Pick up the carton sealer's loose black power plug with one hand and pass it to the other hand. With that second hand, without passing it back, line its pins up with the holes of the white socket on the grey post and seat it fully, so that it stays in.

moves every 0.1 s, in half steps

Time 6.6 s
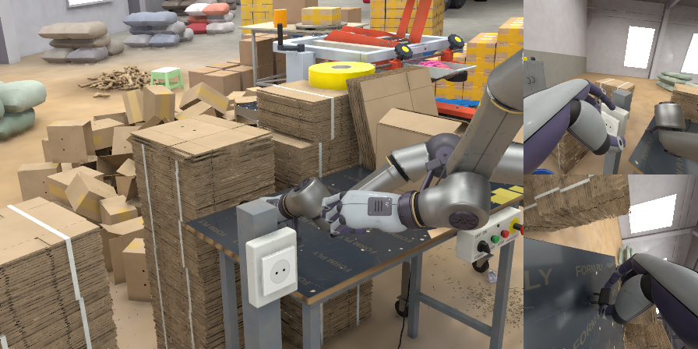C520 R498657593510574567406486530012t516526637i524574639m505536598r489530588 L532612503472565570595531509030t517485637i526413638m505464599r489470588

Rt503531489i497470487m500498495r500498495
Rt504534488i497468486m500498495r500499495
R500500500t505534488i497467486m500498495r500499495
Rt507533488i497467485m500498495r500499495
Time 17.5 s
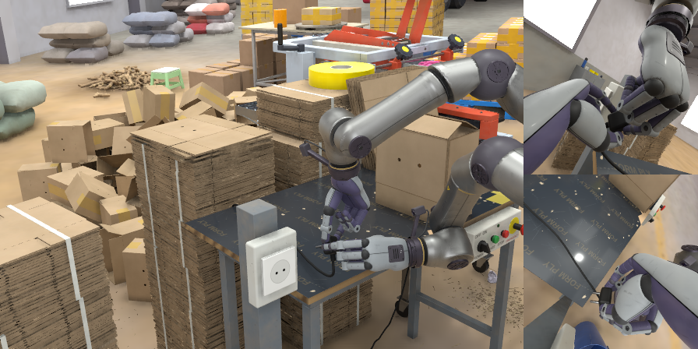C520 R532636535462588472567547558008t516528637i524573638m505532579r489528570 L533643532415525547553535577016t517476637i525423638m505464598r489469588

Lt500496500i500505500
Lt500496500
Lt500495499i500506499
Lt501482495i498518494m500501496r500501496
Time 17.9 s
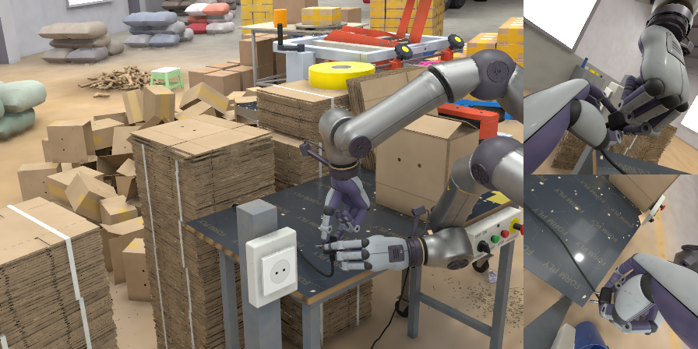C520 R532636535462588472567547558008t517528637i524573638m505532579r489528570 L533643532415525547553535577013t517473637i525425638m506464598r489469588

Lt503471490i498530488m500502495r500502495
Lt503468489i497532486m500502495r500501495
Lt504467489i497533486m500502495r500501495
Lt504468489m500502495r500501495
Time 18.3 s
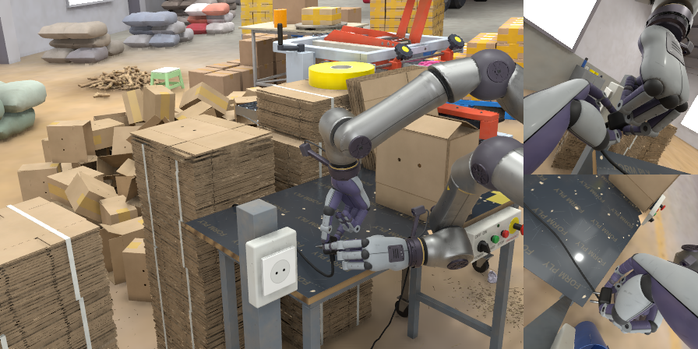C520 R532636535462588472567547558008t517528637i524573638m506532579r489528570 L533643532415525547553535578009t516471636i524426638m506466593r489471582

Lm500502495r500501495
Lm500501495r500501495
Lm500501495r500501495
Rt506526492i498474490 Lm500501495r500501495
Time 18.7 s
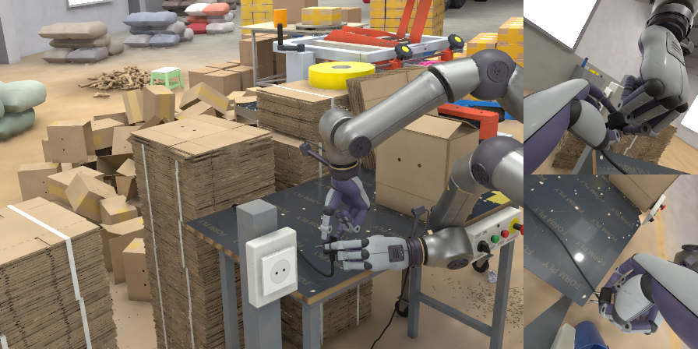C520 R532636535462588472566547558008t517528637i524573638m505532579r489528570 L533643532415525547553534578008t516471636i524426638m505468586r489472576

Rt502509498i499491498 Lm500501495r500500495
R500500500500500500500t500499500i500501500
Rt500499500i500501500 Lt505468488m500500496
Rt500498500i500501500
